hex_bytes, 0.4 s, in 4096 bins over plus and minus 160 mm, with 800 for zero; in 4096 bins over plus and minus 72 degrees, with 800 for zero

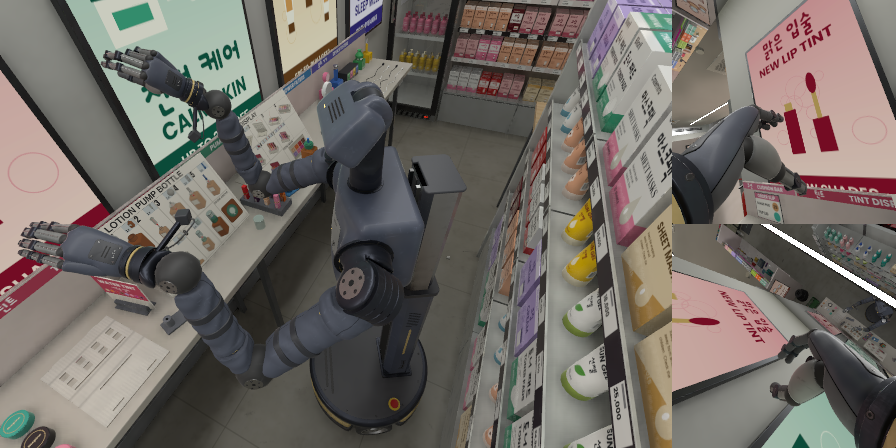R -504 265 754, -96 -25 11, 12 -75 -65, 40, tips 15 20 124, 23 74 125, 7 75 125, -10 40 66, -21 39 60. L -497 435 382, -84 41 35, 49 85 20, 96, tips 15 12 123, 21 -106 124, 4 -106 125, -13 -107 122, -28 -104 102. Base. Camera 1731, -2 72 69, 100 3 0

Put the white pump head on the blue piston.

9117508618638CA89A964800800800800800800800800800800800800800800800800800800800800800000800800800800800800800800800800800800800800800800800800
